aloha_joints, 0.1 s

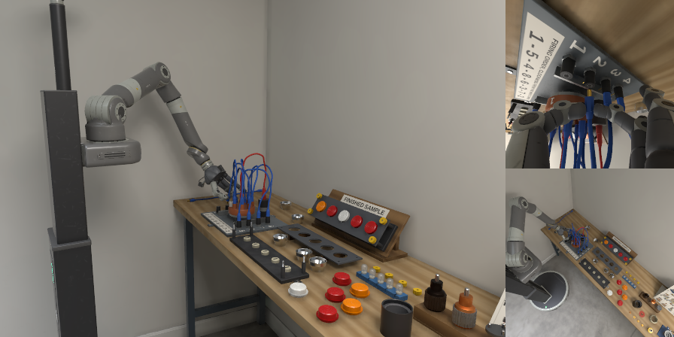R joints -44 63 -20 103 -62 31 46, 610 84 72, 35 -52 -78, 85 53 3, 8, tips 0 -17 156, 30 95 177, 0 14 159, -30 103 174. Torso joints 977. Base. Camera -228 -1531 558, 51 84 -18, 86 -51 1
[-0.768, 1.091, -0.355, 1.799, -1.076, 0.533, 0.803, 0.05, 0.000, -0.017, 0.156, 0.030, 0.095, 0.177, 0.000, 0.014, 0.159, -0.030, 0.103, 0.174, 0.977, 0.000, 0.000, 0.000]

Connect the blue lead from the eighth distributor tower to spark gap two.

[-0.768, 1.106, -0.355, 1.791, -1.075, 0.528, 0.812, 0.00, 0.000, -0.001, 0.146, 0.030, 0.095, 0.177, 0.000, -0.014, 0.139, -0.030, 0.108, 0.170, 0.977, 0.000, 0.000, 0.000]
